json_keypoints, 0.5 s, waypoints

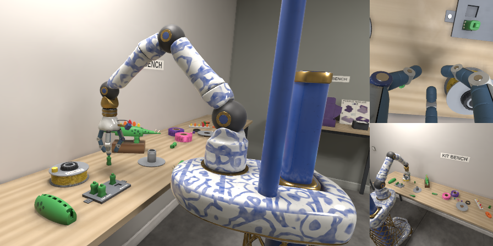R 541 -96 107, 1 0 -100, 62 78 0, 36, tips 0 -26 146, 22 13 146, -22 13 146. Base. Camera 55 758 434, 19 -96 -20, -98 -21 6
{"arm": {"points": [539.7, -96.2, 227.5, 523.2, -118.1, 107.4, 557.9, -74.6, 107.6], "thumb": [0.0, -25.9, 146.2], "index": [22.3, 13.0, 146.1], "middle": [-22.4, 13.0, 146.3]}, "base": [0.0, 0.0, 0.000]}

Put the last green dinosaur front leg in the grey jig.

{"arm": {"points": [597.2, -178.2, 209.8, 581.5, -200.4, 89.7, 613.6, -154.9, 89.9], "thumb": [0.0, -25.1, 146.3], "index": [21.7, 12.4, 146.1], "middle": [-22.5, 13.2, 146.3]}, "base": [0.0, 0.6, 0.000]}
